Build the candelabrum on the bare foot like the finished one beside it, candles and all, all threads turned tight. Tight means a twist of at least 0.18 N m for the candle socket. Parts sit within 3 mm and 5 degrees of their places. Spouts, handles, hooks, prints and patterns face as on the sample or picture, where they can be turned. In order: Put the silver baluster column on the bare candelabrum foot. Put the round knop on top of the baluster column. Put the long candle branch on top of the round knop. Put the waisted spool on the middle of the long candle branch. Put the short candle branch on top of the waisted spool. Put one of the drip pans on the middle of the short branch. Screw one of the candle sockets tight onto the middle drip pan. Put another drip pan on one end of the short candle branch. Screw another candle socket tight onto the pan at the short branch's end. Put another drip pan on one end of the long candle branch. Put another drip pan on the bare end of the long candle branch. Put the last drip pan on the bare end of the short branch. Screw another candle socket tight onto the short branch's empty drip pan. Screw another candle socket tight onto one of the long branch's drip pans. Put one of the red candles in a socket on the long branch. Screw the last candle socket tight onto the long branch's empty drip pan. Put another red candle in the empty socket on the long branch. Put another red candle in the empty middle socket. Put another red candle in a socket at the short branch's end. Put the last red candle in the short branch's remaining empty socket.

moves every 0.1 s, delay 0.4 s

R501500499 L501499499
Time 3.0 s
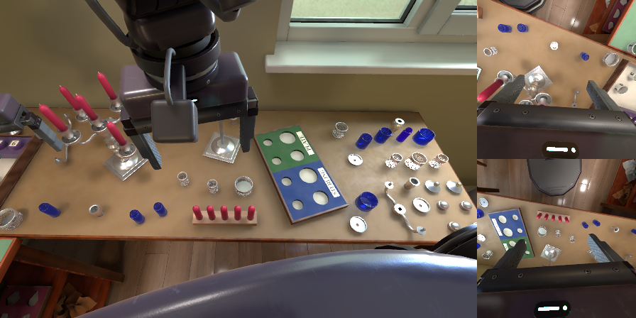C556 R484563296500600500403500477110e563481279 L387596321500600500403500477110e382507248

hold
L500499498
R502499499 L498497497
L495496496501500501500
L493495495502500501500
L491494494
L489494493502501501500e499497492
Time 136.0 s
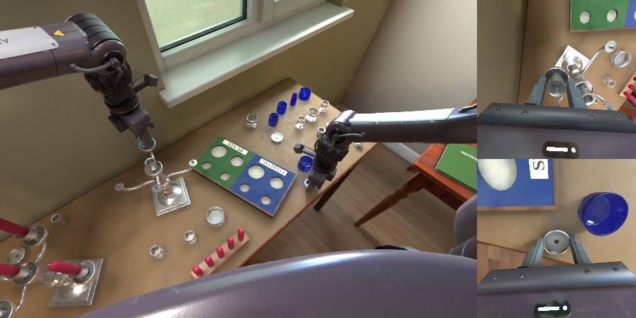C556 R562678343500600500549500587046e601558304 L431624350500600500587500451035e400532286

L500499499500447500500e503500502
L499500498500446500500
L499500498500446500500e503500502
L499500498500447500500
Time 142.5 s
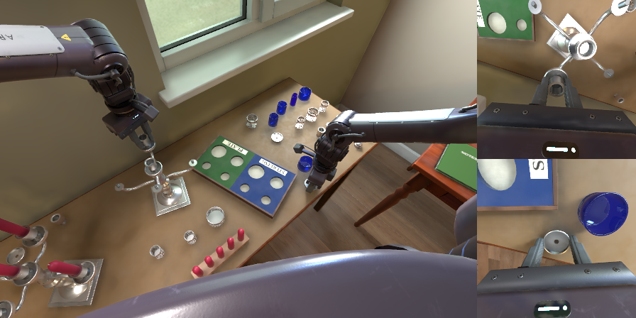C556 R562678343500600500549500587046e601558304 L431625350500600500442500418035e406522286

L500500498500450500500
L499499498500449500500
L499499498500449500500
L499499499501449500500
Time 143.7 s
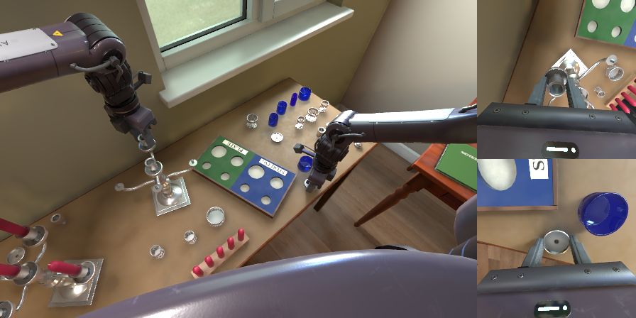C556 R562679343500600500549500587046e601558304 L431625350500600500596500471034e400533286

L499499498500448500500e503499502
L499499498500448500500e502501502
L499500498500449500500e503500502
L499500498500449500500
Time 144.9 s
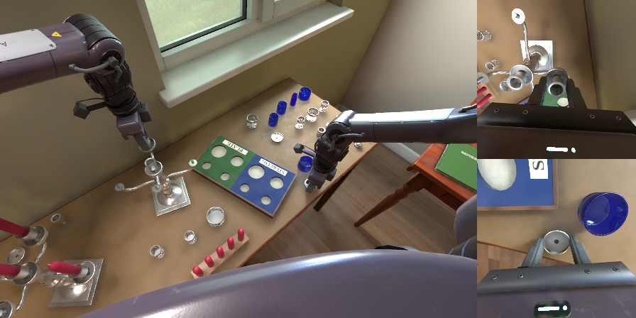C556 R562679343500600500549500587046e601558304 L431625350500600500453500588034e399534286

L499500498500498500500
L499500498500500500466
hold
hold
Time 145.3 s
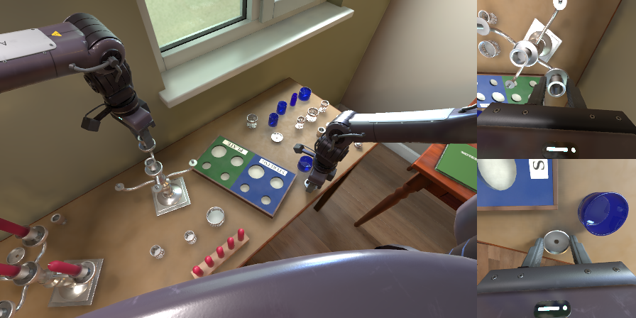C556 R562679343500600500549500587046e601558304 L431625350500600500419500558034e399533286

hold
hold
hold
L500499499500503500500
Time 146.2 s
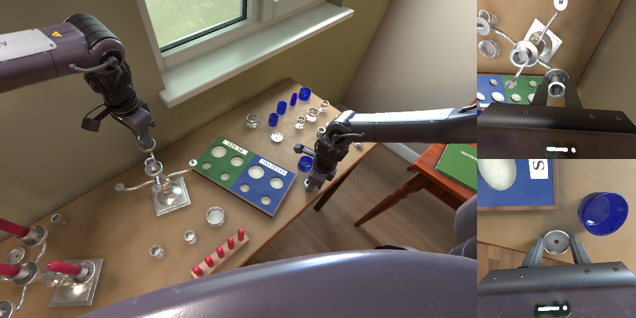C556 R562678343500600500549500587046e601558304 L431625350500600500422500563025e400532286

L500499498500551500500
L500499498500551500500e504498502
L500499498500551500500e501504502
L500499498500552499500
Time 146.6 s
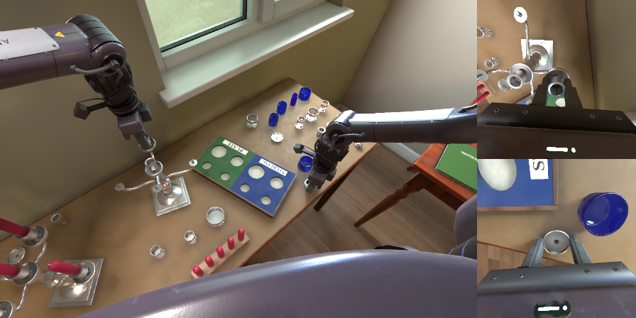C556 R562679343500600500549500587046e601558304 L431625350500600500486500599025e402527286

L500500498500551499500e503501502
L500500498500551500500e501504502
L500500498500551500500
L499500498500552499500e502503502
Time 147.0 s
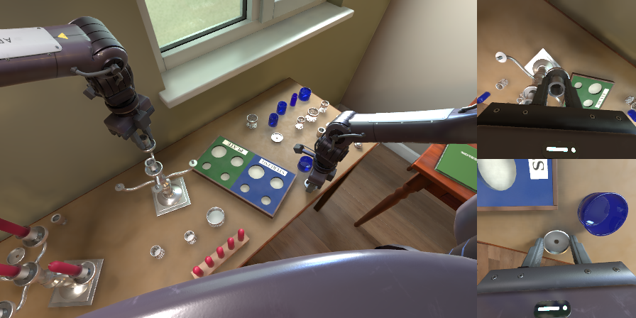C556 R562679343500600500549500587046e602558304 L431625350500600500560500580025e403526286

L499500498500551500500e501504502
L499500498500551500500e502503502
L499500498500552500500e502503502
L499500498500552500500
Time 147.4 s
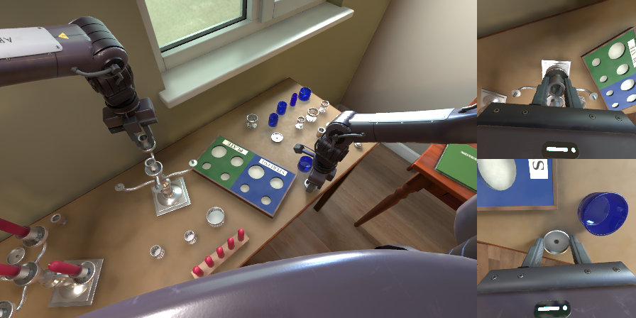C556 R562679343500600500549500587046e601558304 L431625350500600500599500514025e403526286

L499500498500551500500e503502503
L499500498500551500500e502504503
L499500498500551500500e502504503
L499500498500551500500
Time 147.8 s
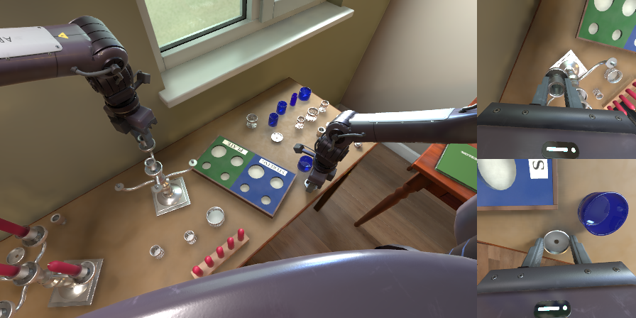C556 R562678343500600500549500587046e601558304 L431625350500600500580500440025e403526286

L499500498500548500500
L499500498500530500500
L499500498500511500500
L499500498
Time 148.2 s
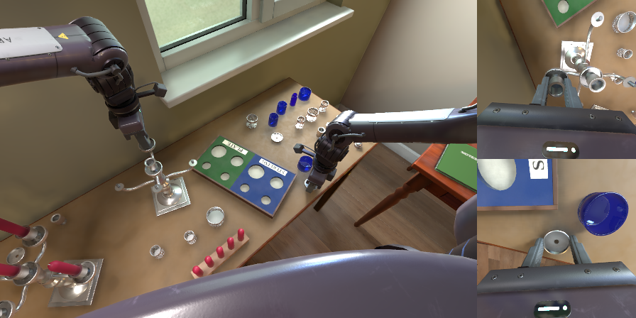C556 R562679343500600500549500587046e601558304 L431625350500600500515500401025e403526286

hold
L499500498500502500513
hold
hold
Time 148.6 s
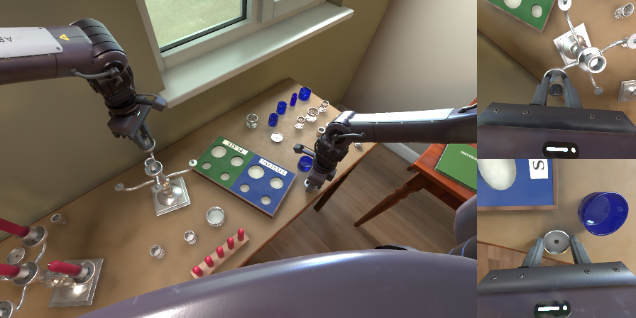C556 R562679343500600500549500587046e601558304 L431625350500600500480500402026e404524286

hold
hold
L499499499500500500500
R500497499 L499497499
R500485499 L500486499
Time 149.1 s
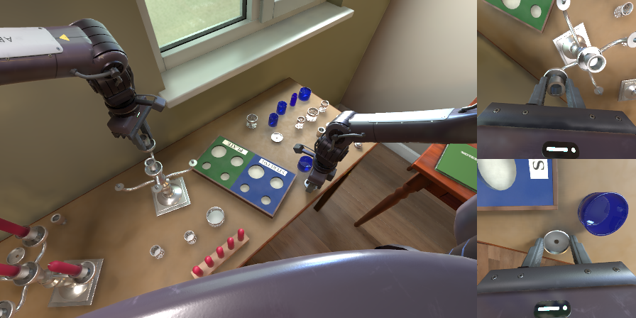C556 R562679343500600500549500587046e601558304 L431625350500600500479500402039e404524286

R497471499 L497475497500499500524
R484460498 L484474487500495499500
R469454497 L470480477500491498500
R456452497 L456488470500487497500
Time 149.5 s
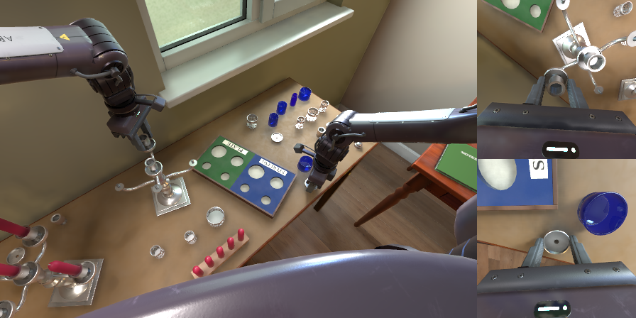C556 R562676343500600500549500587046e602557303 L431623350500600500479500402039e404523285

R449455497e479485521 L448496466499485496500
R446460497e472485524 L447501464499484496500e460513462
R445464497e467487525 L449503464500484497500e463517460
R443468496e460488526 L450505464500484497500
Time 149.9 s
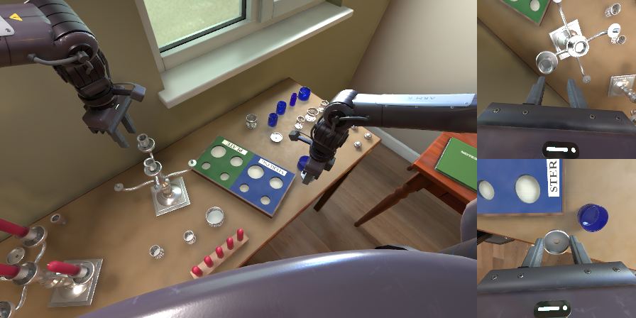C556 R549657343500600500549500587046e601552304 L419614342502600500491500400047e392519275

R441471496e454481525 L450505464500484497500
R439475496e445476523 L449507465501484497500
R438479496e444477518 L450511465501484497500
R436482497e439479513 L450513466501484498500e485524462
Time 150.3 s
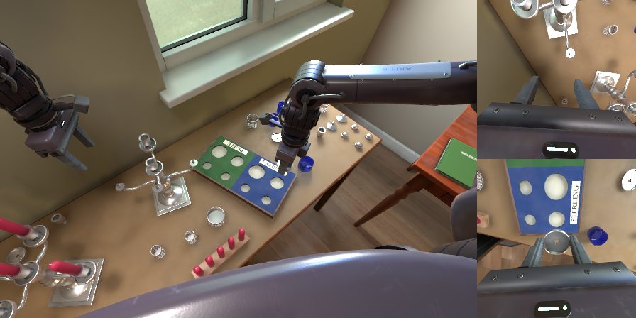C556 R526641342500600500549500587046e589545315 L397616327508600501516500401063e377524256

R437486497e438485508 L451515466501484498500
R438489497e439494504 L452518467501484498500
R442493497e443502500 L453521468501484498500e495524474
R455498497e454505497 L455525469502484498500e497524479
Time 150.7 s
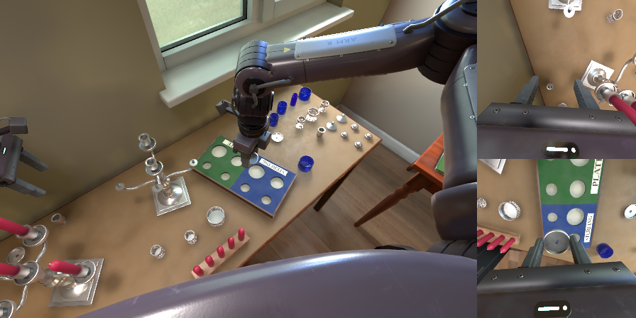C556 R498632341501600500549500587046e565535323 L374620313512599505540500408063e368534237

R469501498 L457530470502484498500e498518483
R485501498 L461534473502484498500e499513492
R497500499 L465540475502484498500e500509499
L472547481503484499500e500509506
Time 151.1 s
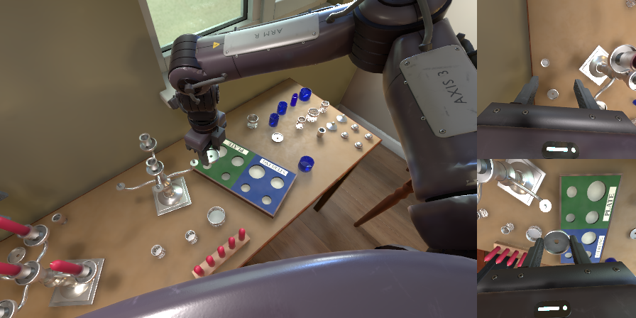C556 R474629340501600500549500587046e542534324 L353630299514598511561500421063e367544223

L479550486503484499500
L488546491502487499500
L495536496502490499500
L500520499502495500500
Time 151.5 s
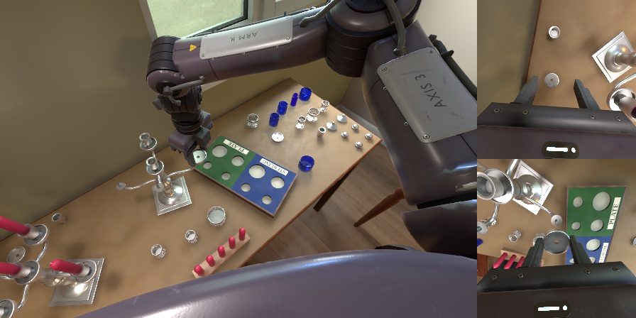C556 R469629340500600500549500587046e538534323 L337649289514597517578499438063e366550220

hold
hold
hold
hold
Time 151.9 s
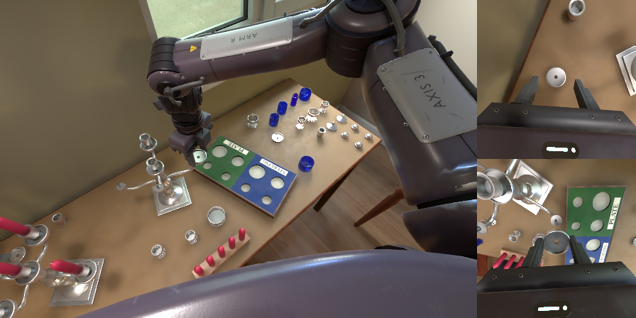C556 R469629340500600500549500587046e538535323 L333665286513597522587499451063e367553224

L501499500
R502500500 L502499501
R503500500 L503499501500499500500
hold
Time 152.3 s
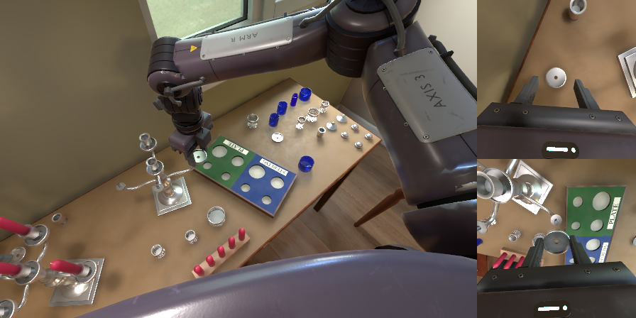C556 R469629340500600500549500587046e537535323 L333665286513597522587500450063e366553224

hold
R502499499 L501498499
hold
R498502501 L501502499
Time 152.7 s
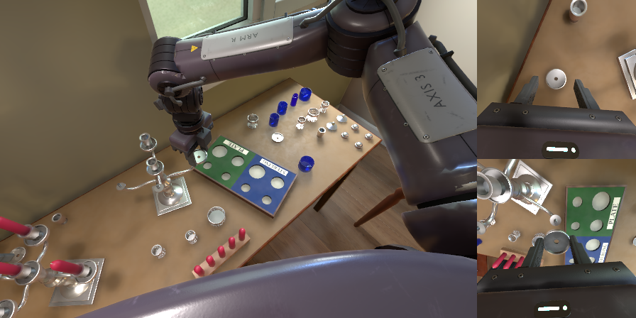C556 R470629341500600500549500587046e538535323 L333665287513597522587500451063e366553224

R490508505 L501511499
R486512508 L501519499
R488513506 L501522500
R494513503 L502520499
R500512500 L503515499e502513509
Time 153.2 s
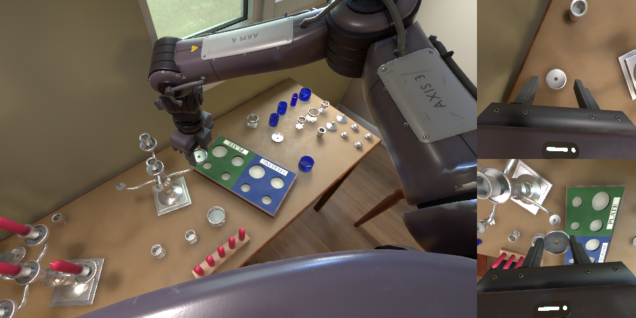C556 R469630341500600500549500587046e535536323 L333666287513597522587500451063e366554226

R502511499 L502509499
R502511499
R501509499 L501499500
hold
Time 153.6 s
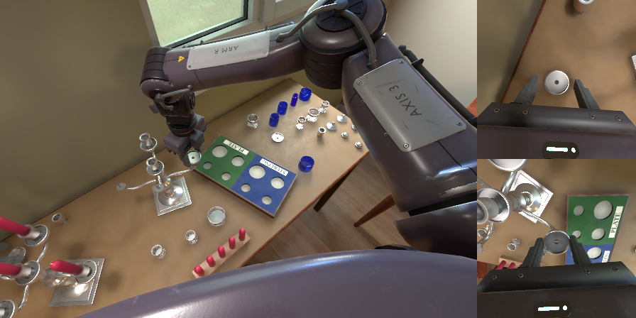C556 R464637344501600500549500587046e531540322 L334676287513597522587499451063e367558230

hold
L501499499500500500492
hold
hold
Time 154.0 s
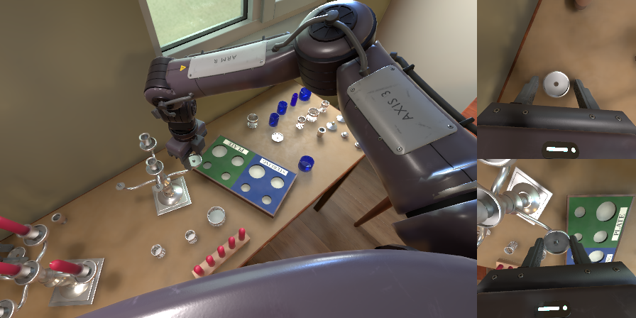C556 R464640344500600500549500587046e530542323 L333678287513597522587500451063e367559231

hold
L502498500500500501492
hold
L501498499501500500492
hold
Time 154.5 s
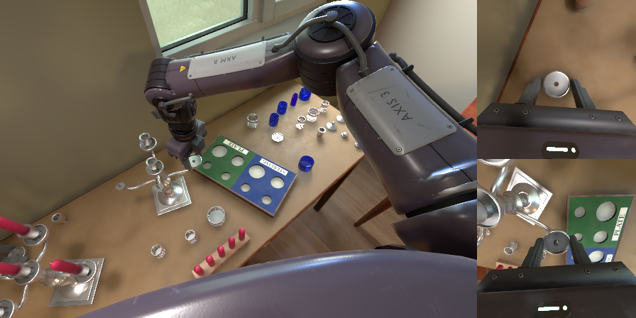C556 R464640344500600500549500587046e530542323 L333678287513597522587499451055e367559231

L501499499
hold
hold
hold
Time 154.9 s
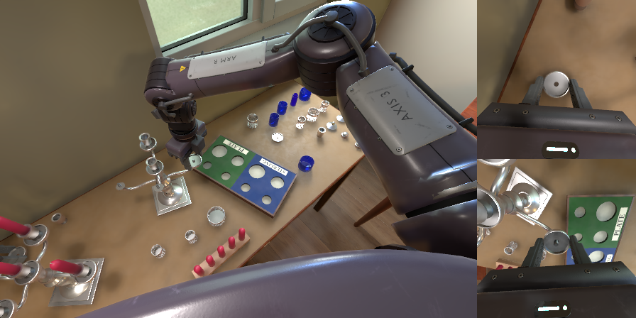C556 R464640344500600500549500587046e530542323 L333677287513597523587500451046e367558230

hold
hold
L501498499
hold
hold
R502501499500500500513
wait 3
R501499499500500500504 L501497500
R501489498 L501488499
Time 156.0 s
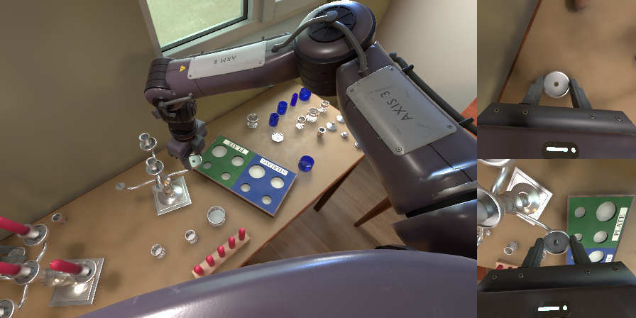C556 R464640344500600500549500587046e530542323 L333677287513597523587500451046e367558230

R503478499 L502476499
R520476505501501502500 L503461499
R540479512502501504500 L504449500
R553485518503501505500 L509442503499501500500
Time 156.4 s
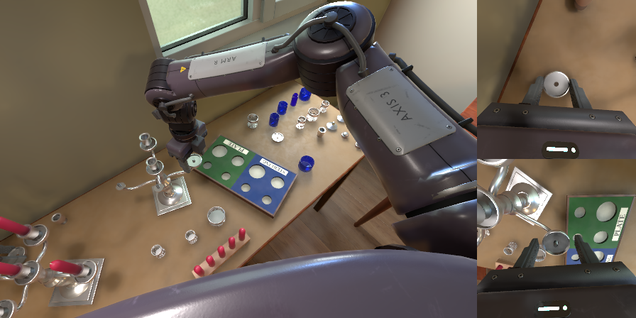C556 R464640344501600500549500587063e530541322 L333677287513597523587500451046e367557229

R557491520503501505500 L515440507
R558496519502501505500 L520442511
R557500519502501504500e554496492 L523445513500501499500
R556503519503501504500 L528449517
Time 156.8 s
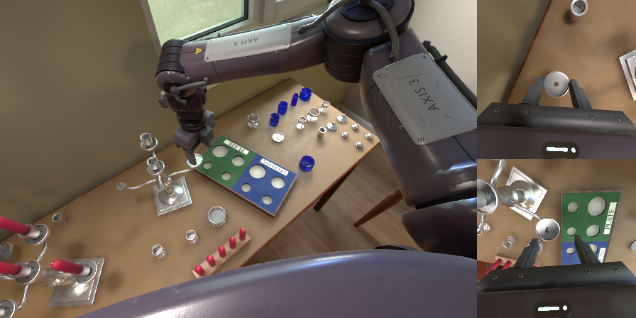C556 R476631348497600502550500587063e549535325 L334659287512596523587501451046e367552218

R556506519503501504500 L534453520
R557511519502501504500 L539457523499501500500
R556515519502502505500 L543461525
R554520518503502505500 L545466527
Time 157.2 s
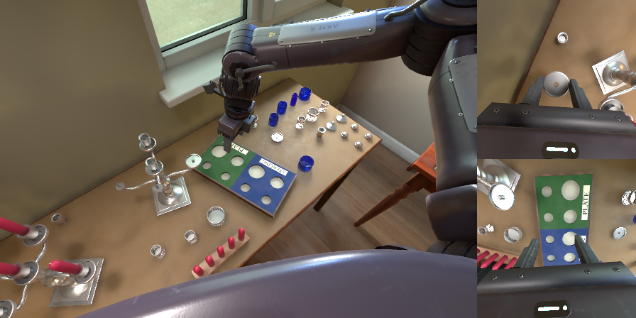C556 R500630356490599506551500586063e573534321 L342634293513596523587500450046e367550212

R550524517503501504500 L547470527
R540524513502501503500 L548474528
R529521509502501503500 L549478529500501500500e500486532
R515513505e503504498 L550481530e501483535
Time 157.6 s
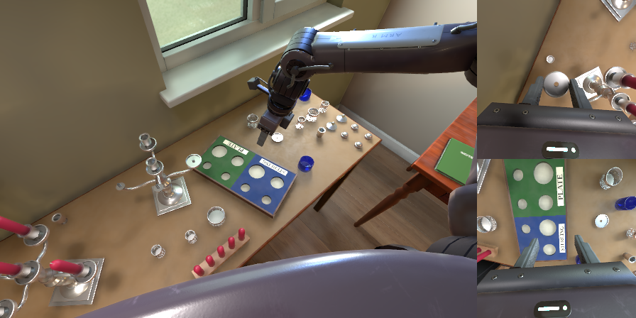C556 R524636365483598510553500585063e591539313 L359616303513597522586500449046e366548217

R505504501 L551482531501501499500e505478538
L552487530e509471539
L551488530e514467541
L552490530500501500500e517473544
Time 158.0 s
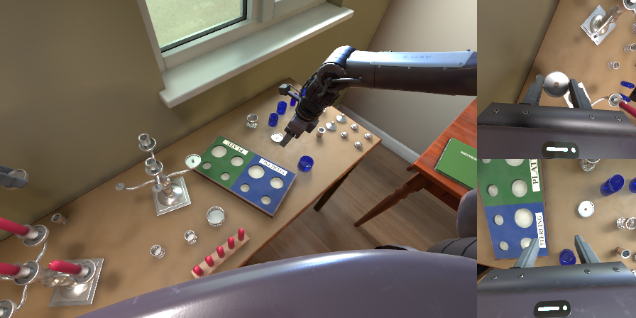C556 R540646370478597513554501584063e597543309 L380605316513597522586500449046e366542230

L553492531e520481546
R501500499 L553494531e523486546
L552496531
L551498530501501500500
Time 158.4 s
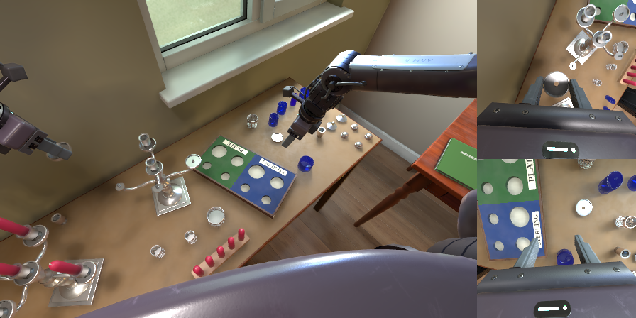C556 R540646370478597514554500584063e597543309 L403600330513597522585500448046e371530247

L550499529
L543499525
L533500519
L518500510
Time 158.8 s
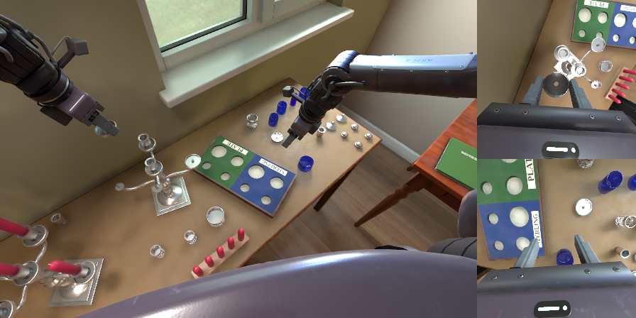C556 R540646370478597514554500584063e597543309 L426598344513597521585500447046e382525266

L505500502
hold
hold
hold
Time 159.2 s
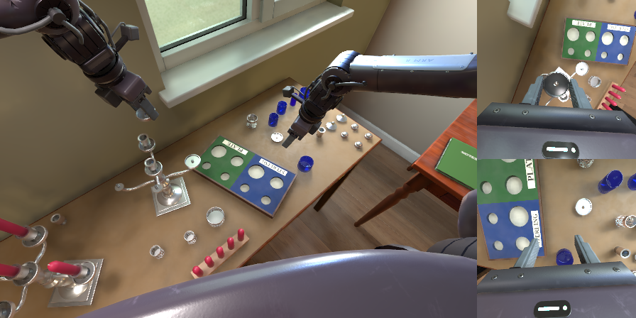C556 R540646370478597514554500584063e597543308 L444598354513597522584500447046e392524277

hold
hold
R499499498 L498500498
R498499498 L498500497
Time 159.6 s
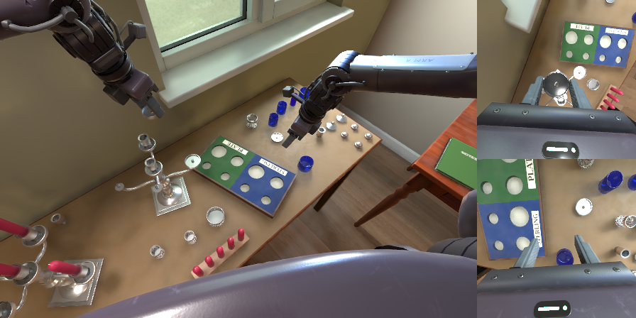C556 R540646370478597514554500584063e597543309 L444598354514597522585500447046e393524277

hold
hold
hold
B500499502
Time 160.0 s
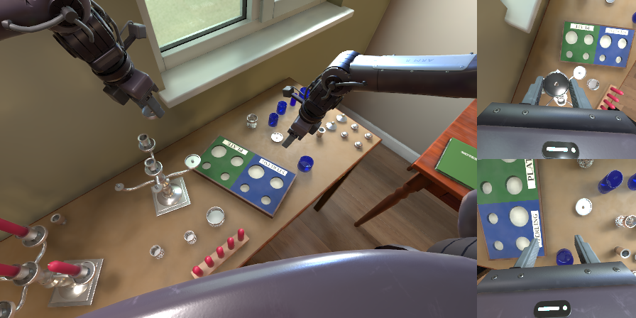C556 R540646370478597514554500584063e597543308 L444598354513597522585500447046e392524277

B498497512
B496492527
B493488542
B491484553
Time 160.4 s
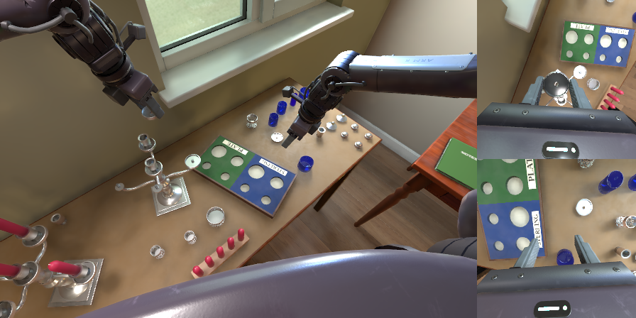C556 R540646370478597514554500584063e597543309 L444598354514597522585500447046e392524277

B490482562
B490480568
B490480569
B491480566
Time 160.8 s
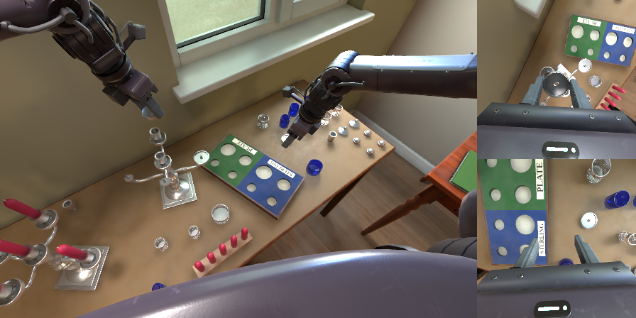C556 R540646370478597514554500584063e597543308 L444598354514597522585500447046e393524277

B492482560
R500499499 B493486550
B494490537
B496494522
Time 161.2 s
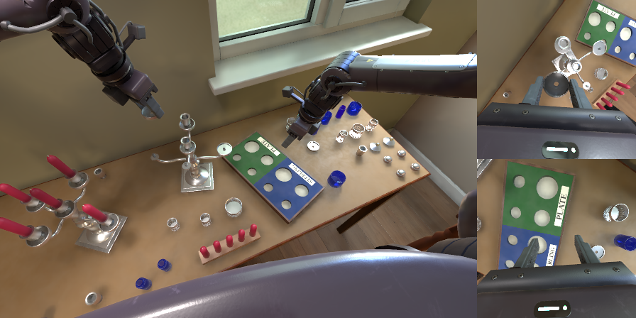C556 R539646370478597514554500584063e597543309 L444598354514597522585500447046e392524277

hold
hold
hold
hold
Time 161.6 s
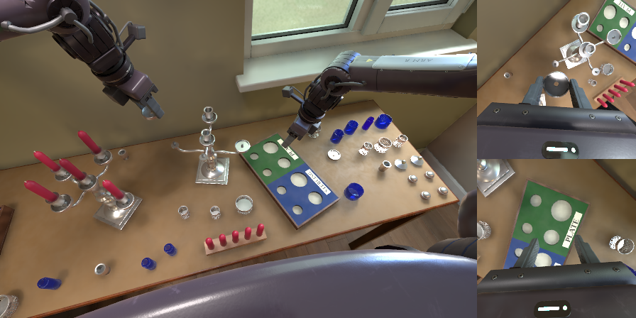C556 R539646370478597514554500584063e596543309 L444598354514597522585500447046e392524277

hold
hold
R512500499e506507496 L500508498
R527502501e512510491 L500520499
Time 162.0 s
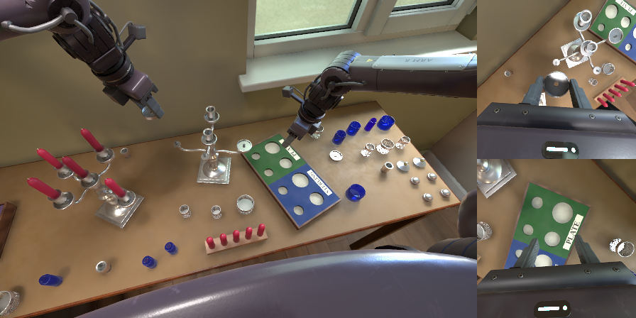C556 R540646370478597514554500584063e597543308 L444598354514597522585500447046e393524277

R543505503e515505488 L500532499
R554507505e515504487 L500540499
R560512505e515511488 L500545499
R561517504 L500544499
